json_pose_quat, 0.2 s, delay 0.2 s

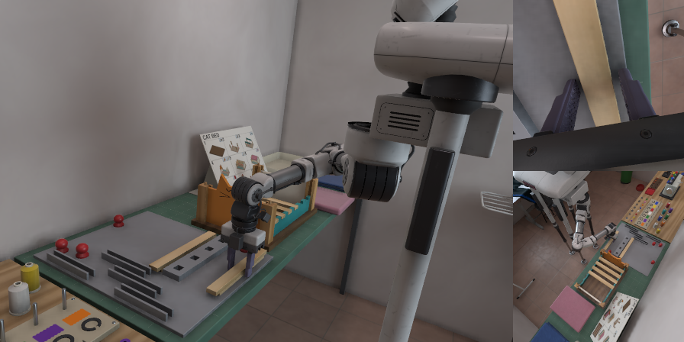R 529 18 786, 0 0 -100, -100 -1 0, 44. Base. Camera 100 805 1318, 44 -85 -27, -87 -48 10
{"arm": {"position": [0.529, 0.018, 0.786], "rotation": [0.000, 0.711, -0.704, 0.002], "gripper": 0.044}, "base": [0.000, 0.000, 0.000]}

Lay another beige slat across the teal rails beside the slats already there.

{"arm": {"gripper": 0.000}}
